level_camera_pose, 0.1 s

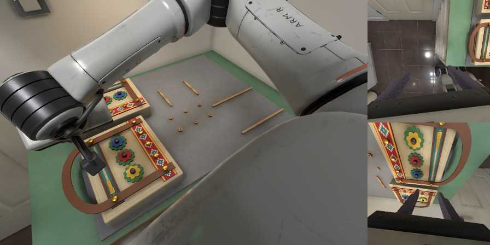R -243 341 276, -33 80 50, -84 -1 -54, 63. L -430 242 -44, 0 100 0, 75 0 66, 128. Base. Head -41 48. Camera 489, 0 75 67, 100 0 0
R439585319467580550416499446063 L392561239500600500575500566128 B500500500 E500500

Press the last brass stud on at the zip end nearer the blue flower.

R447580312471585545416500446103
